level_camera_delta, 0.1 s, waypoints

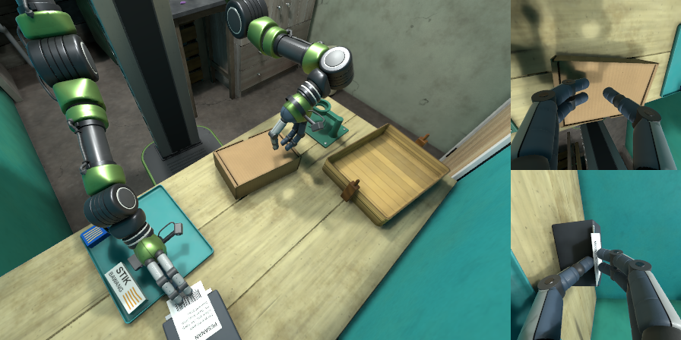R -127 557 66, 70 12 -71, 6 -99 -10, 5, tips 0 -12 145, 12 10 147, -12 10 147. L 98 509 442, -24 95 -20, -83 -30 -47, 20, tips 0 19 145, 12 -18 147, -12 -18 146. Base. Camera 1413, 4 82 57, 100 -5 0

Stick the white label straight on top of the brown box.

R500496501501500501495t500506500i500494499m500494499 L500500501500500500501t500500500i500500500m500501501 B500500500
